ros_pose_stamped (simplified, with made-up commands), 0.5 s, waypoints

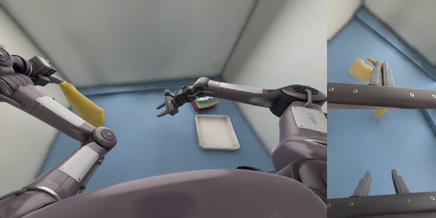R 501 -44 157, 9 72 -69, 99 -4 9, 43. L 578 383 380, 58 0 -82, 43 -85 30, 3. Base. Camera 129 -12 689, 59 -9 -81, -16 -99 0
right_pose: {position: {x: 0.5007, y: -0.0439, z: 0.1569}, orientation: {x: -0.652, y: -0.649, z: -0.311, w: 0.240}}
right_gripper: {position: 0.0434}
left_pose: {position: {x: 0.5778, y: 0.3825, z: 0.3795}, orientation: {x: 0.916, y: 0.263, z: 0.293, w: 0.082}}
left_gripper: {position: 0.0027}
base: {forward: 0.0000, left: 0.0000, turn_left: 0.000}

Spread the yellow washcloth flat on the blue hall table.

right_pose: {position: {x: 0.5007, y: -0.0440, z: 0.1569}, orientation: {x: -0.652, y: -0.649, z: -0.311, w: 0.240}}
left_pose: {position: {x: 0.5778, y: 0.3825, z: 0.3797}, orientation: {x: 0.916, y: 0.263, z: 0.293, w: 0.082}}
left_gripper: {position: 0.0039}
base: {forward: 0.0001, left: 0.0001, turn_left: 0.000}
